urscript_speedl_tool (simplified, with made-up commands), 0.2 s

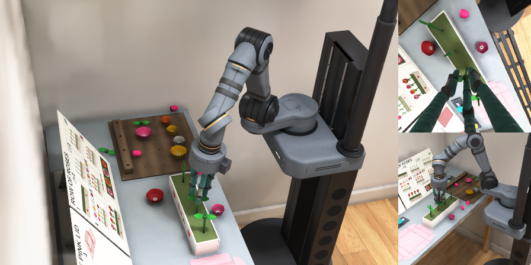R 53 1203 1178, -10 99 3, 88 8 46, 27. Base. Camera 1332, 3 63 77, 100 -5 0

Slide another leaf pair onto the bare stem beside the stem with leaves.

speedl(in_tool([0.000, 0.000, 0.003, 0.00, 0.00, 0.00]), a=5)
rq_move(213)
set_base([0.000, 0.000, 0.00])
